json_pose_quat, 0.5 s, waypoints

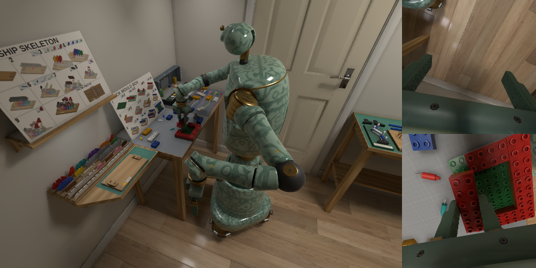R 427 -99 71, 0 1 -100, -96 29 0, 31. L 216 470 83, 0 -1 -100, 0 100 -1, 110. Base. Camera 121 941 792, 14 -78 -61, -98 -18 0
{"right": {"position": [0.427, -0.099, 0.071], "rotation": [0.002, -0.597, 0.802, 0.002], "gripper": 0.031}, "left": {"position": [0.216, 0.470, 0.083], "rotation": [0.001, -0.001, -1.000, 0.003], "gripper": 0.110}, "base": [0.000, 0.000, 0.000]}

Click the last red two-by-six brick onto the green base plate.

{"right": {"position": [0.425, -0.113, 0.060], "rotation": [-0.001, -0.641, 0.767, -0.001], "gripper": 0.021}, "left": {"position": [0.215, 0.470, 0.084], "rotation": [0.000, 0.000, -1.000, 0.000]}}
